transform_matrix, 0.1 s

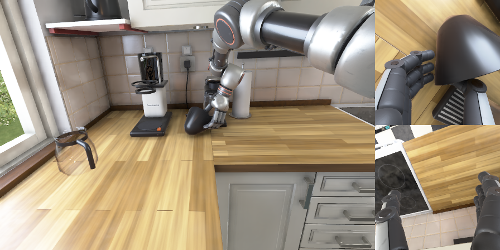R 596 80 1297, 0 0 -100, 0 100 0, 126, tips 0 -75 145, 23 74 147, 0 74 147, -23 74 147. L 591 636 897, -12 43 -89, 68 69 24, 7, tips 0 11 142, 23 -14 145, 0 -13 145, -23 -12 145. Base. Camera -228 487 1238, 89 26 -38, 26 -96 -5
right matrix: -1.000 0.000 0.001 0.596 0.000 1.000 0.001 0.080 -0.001 0.001 -1.000 1.297; gripper: 0.126; thumb: 0.000 -0.075 0.145; index: 0.023 0.074 0.147; middle: 0.000 0.074 0.147; ring: -0.023 0.074 0.147
left matrix: -0.724 0.679 -0.121 0.591 0.578 0.693 0.431 0.636 0.377 0.242 -0.894 0.897; gripper: 0.007; thumb: 0.000 0.011 0.142; index: 0.023 -0.014 0.145; middle: 0.000 -0.013 0.145; ring: -0.023 -0.012 0.145
base: 0.000 0.000 0.000

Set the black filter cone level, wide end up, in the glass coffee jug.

right matrix: -1.000 0.000 0.001 0.596 0.000 1.000 0.000 0.080 -0.001 0.000 -1.000 1.296
left matrix: -0.724 0.679 -0.120 0.590 0.578 0.693 0.431 0.638 0.376 0.243 -0.894 0.896; gripper: 0.010; thumb: 0.000 0.013 0.144; index: 0.023 -0.015 0.147; middle: 0.000 -0.013 0.146; ring: -0.023 -0.012 0.146
